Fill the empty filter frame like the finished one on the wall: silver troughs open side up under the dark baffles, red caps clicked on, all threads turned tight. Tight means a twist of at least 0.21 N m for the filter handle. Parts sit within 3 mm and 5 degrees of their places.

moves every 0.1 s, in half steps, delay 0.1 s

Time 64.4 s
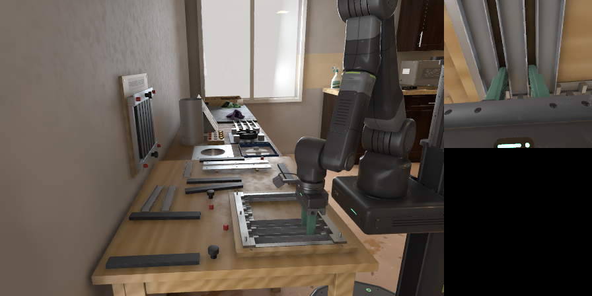C517 R558615422500600500495500600032e582467422

R495458503500502500500
R484450507500508500500
R462464518500518500500
R437484529500526500508
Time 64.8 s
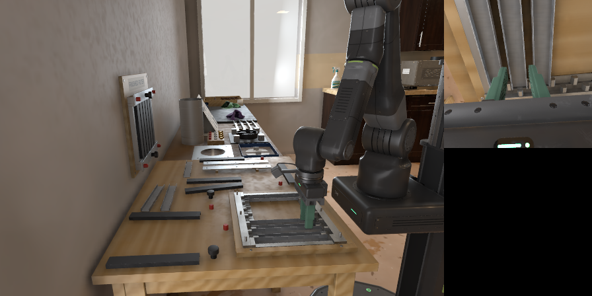C517 R556607423500600500498500600032e588462429

R411498538500536500500
R396504547500542500500
R389506549500546500500
R388504550502548501500
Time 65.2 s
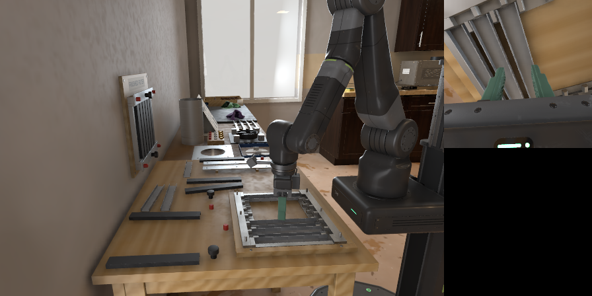C517 R538605431501600500524500597040e579464435

R387504552502548501500
R385506550500546503500
R385506550500546503500
R388506550502548501500
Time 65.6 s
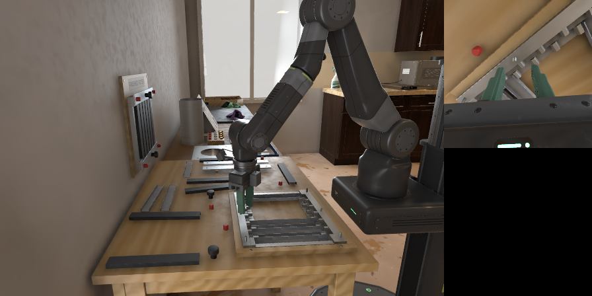C517 R513607442501600500557500582040e565471442

R388506550502548501500
R387506549500546503500
R387504549499546502500
R389504549500546500500
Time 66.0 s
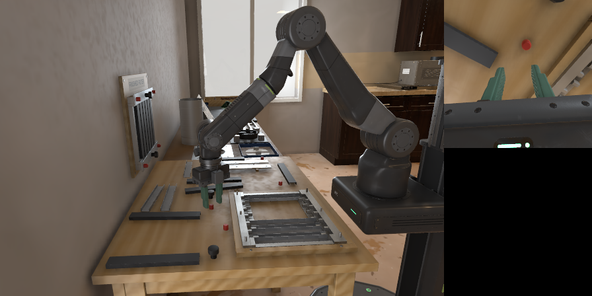C517 R487608453500600500583500556040e551482448

R389504549502546501500
R394504547500546503500
R407504543500540503500
R425504534502532501500
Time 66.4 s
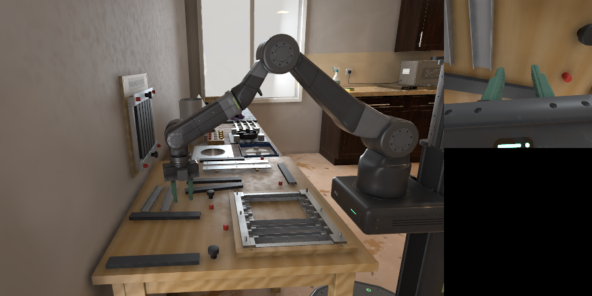C517 R463609463500600500597500524040e538497454

R449502520502522501500
R470500511499512502500
R488498505
hold
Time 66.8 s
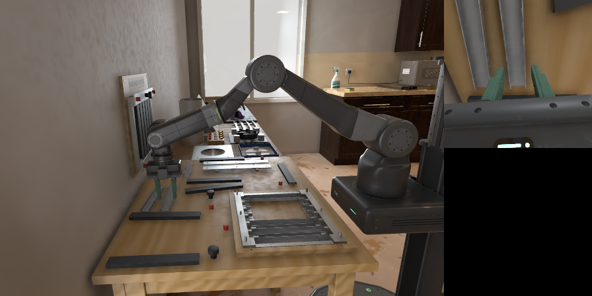C517 R450610469500600500600500506040e531508457

R503498500502500501500
hold
hold
hold
